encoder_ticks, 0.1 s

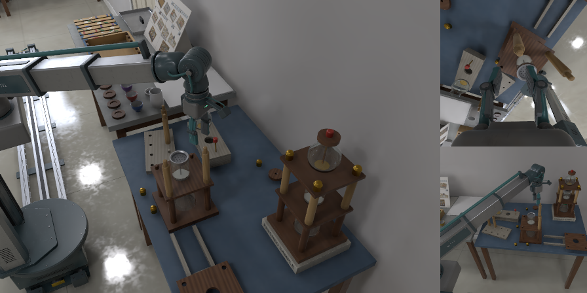R joints 45 104 186 188 0 -103 17, 619 -580 324, 0 -1 -100, -89 -46 1, 42. Torso joints 587. Camera 297 -1339 1011, 34 66 -67, 89 -46 -1
2565,3226,186,188,2043,874,2239,42,587

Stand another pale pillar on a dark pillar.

2529,3230,163,164,2043,869,2274,42,587
